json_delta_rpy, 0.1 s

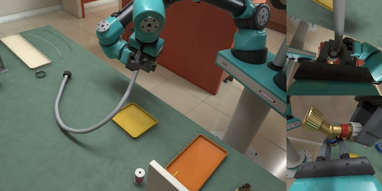R 686 -27 171, -45 89 -6, 84 44 33, 25. L 725 0 216, -15 -29 -95, 59 -80 15, 33. Camera 1038 581 617, -37 -67 -64, -90 43 6

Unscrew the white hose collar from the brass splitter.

{"right": {"position": {"x": 0.0, "y": 0.1, "z": 0.0}, "grip": 0.00}, "left": {"position": {"x": -0.4, "y": 0.4, "z": -0.1}, "rotation": {"roll": 3.9, "pitch": 2.7, "yaw": 0.3}, "grip": 0.25}}
